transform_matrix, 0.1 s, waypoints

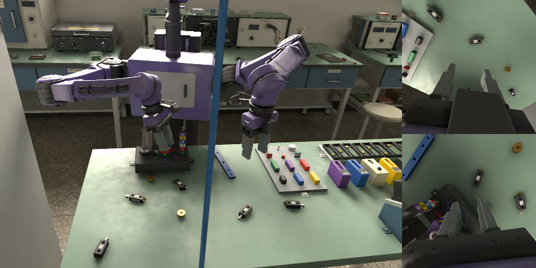R 398 26 138, 8 31 -95, 95 -31 -2, 33. L 520 301 218, 0 0 -100, 62 -79 0, 52. Base. Camera 1267 162 698, -86 -2 -51, -6 100 5
right matrix: 0.302 0.950 0.076 0.398 0.899 -0.310 0.309 0.026 0.318 -0.025 -0.948 0.138; gripper: 0.033
left matrix: 0.786 0.619 0.001 0.520 0.619 -0.786 0.001 0.301 0.001 0.000 -1.000 0.218; gripper: 0.052
base: 0.000 0.000 0.000

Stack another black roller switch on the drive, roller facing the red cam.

right matrix: 0.737 0.676 0.004 0.435 0.676 -0.737 0.002 0.065 0.005 0.001 -1.000 0.044
left matrix: 0.793 0.609 -0.002 0.521 0.609 -0.793 0.004 0.300 0.001 -0.004 -1.000 0.218
